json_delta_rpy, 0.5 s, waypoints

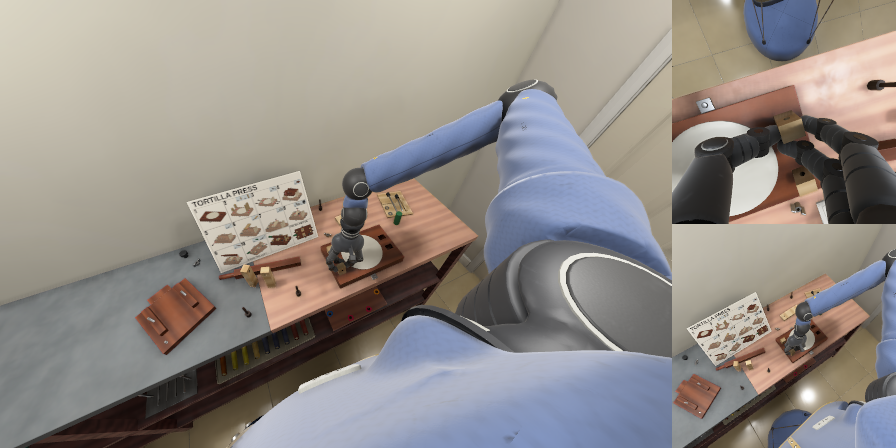R 497 -290 953, -1 13 -99, 43 89 11, 7, tips 0 -14 172, 15 28 179, -15 2 171. Base. Head -30 49. Camera 122 -47 1704, 57 -32 -75, -50 -87 0

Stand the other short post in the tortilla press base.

{"arm": {"position": {"x": 0.0, "y": 0.0, "z": -20.0}, "rotation": {"roll": 0.2, "pitch": -0.4, "yaw": 0.0}, "grip": 0.00, "thumb": {"thumb_x": 0.0, "thumb_y": 20.3, "thumb_z": -9.9}, "index": {"index_x": 0.0, "index_y": -31.5, "index_z": -11.2}, "middle": {"middle_x": 0.0, "middle_y": -2.8, "middle_z": -1.5}}, "base": {"forward": 0.0, "left": -0.1, "turn_left": 0.0}}
